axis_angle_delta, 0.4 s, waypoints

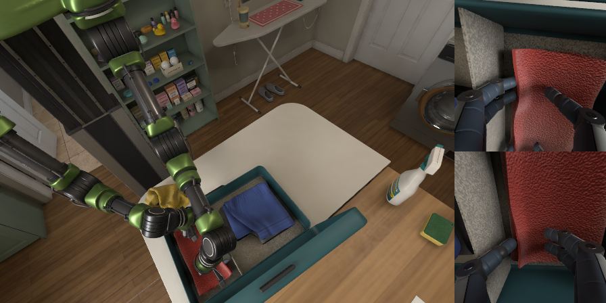R 527 92 42, 5 11 -99, -11 -99 -12, 40, tips 0 -29 145, 12 28 147, -12 28 147. L 677 72 43, -2 11 -99, -12 -99 -11, 40, tips 0 29 145, 12 -27 146, -12 -28 146. Base. Camera 870 113 895, -53 27 -81, 61 78 -13

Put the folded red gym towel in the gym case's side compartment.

right position: 0.0 2.4 6.2; rotation: -0.40 0.10 -0.91 0.7; gripper: 4.2; thumb: 0.0 -0.1 0.0; index: 0.0 0.0 0.0; middle: 0.0 0.0 0.0
left position: 0.1 2.6 6.2; rotation: 0.80 -0.55 -0.25 0.4; gripper: 4.4; index: 0.0 -0.6 0.1; middle: 0.0 -0.3 0.0
base: 0.0 0.0 0.0
